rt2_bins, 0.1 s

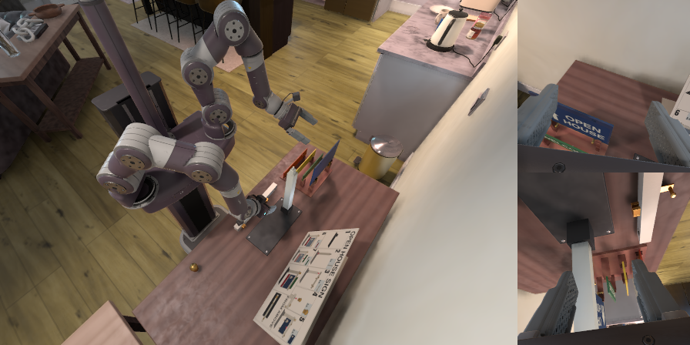R 335 152 164, 3 66 -75, -100 3 -1, 60. L 347 400 422, 81 30 -50, 29 -95 -10, 94. Base. Camera 630 -224 1071, -39 43 -81, 76 64 -2

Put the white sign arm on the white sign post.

0 111 126 118 128 128 131 93 128 128 128 128 128 128 0 128 128 128
